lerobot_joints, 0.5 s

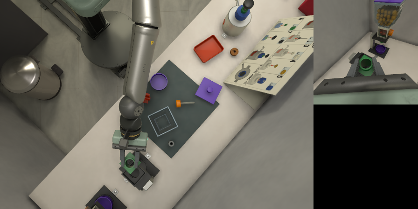R joints -10 62 -59 87 -82 -10 -45, 686 -401 218, 50 -67 -54, -80 -60 0, 36. Torso joints 526. Camera 687 -253 1072, -8 8 -99, 74 67 -1
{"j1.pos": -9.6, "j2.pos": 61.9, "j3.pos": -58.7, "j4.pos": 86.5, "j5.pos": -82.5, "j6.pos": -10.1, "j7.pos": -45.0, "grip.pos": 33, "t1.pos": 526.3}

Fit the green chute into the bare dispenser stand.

{"j1.pos": -5.1, "j2.pos": 70.5, "j3.pos": -61.0, "j4.pos": 75.0, "j5.pos": -91.9, "j6.pos": -13.0, "j7.pos": -29.3, "grip.pos": 26, "t1.pos": 526.2}
